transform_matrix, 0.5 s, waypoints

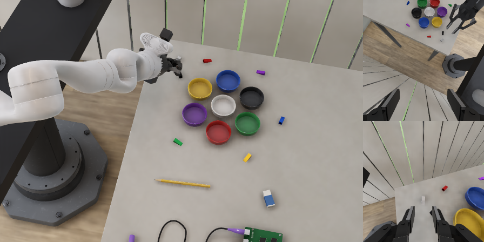R 480 116 73, 12 69 -71, 98 -18 0, 34. L 465 434 274, 13 -24 -96, -82 -57 3, 85. Camera 830 -815 1472, -15 47 -87, 94 34 2
right matrix: 0.124 0.985 0.124 0.480 0.698 -0.175 0.694 0.116 0.705 0.000 -0.709 0.073; gripper: 0.034
left matrix: 0.551 -0.823 0.134 0.465 -0.787 -0.567 -0.243 0.434 0.276 0.029 -0.961 0.274; gripper: 0.085

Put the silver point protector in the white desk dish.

right matrix: 0.153 0.977 0.146 0.487 0.697 -0.211 0.685 0.163 0.701 -0.002 -0.713 0.027
left matrix: 0.551 -0.823 0.134 0.465 -0.787 -0.567 -0.243 0.434 0.276 0.029 -0.961 0.273
